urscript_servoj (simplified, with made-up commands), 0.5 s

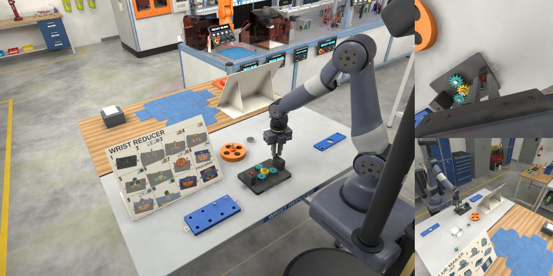R joints -18 27 106 0 47 32, 409 111 85, 0 -1 -100, -24 -97 1, 17. Torso joints 526. Base. Camera -297 797 834, 74 -37 -56, -49 -87 -8
servoj([-0.3087, 0.4738, 1.8425, -0.0067, 0.8271, 0.5552])
rq_move(216)
set_torso([0.526])
set_base([0.000, 0.000, 0.0000])

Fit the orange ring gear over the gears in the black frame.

servoj([-0.3239, 0.6251, 1.5256, -0.0061, 0.9931, 0.5785])
rq_move(154)
set_base([0.000, 0.000, -0.0001])
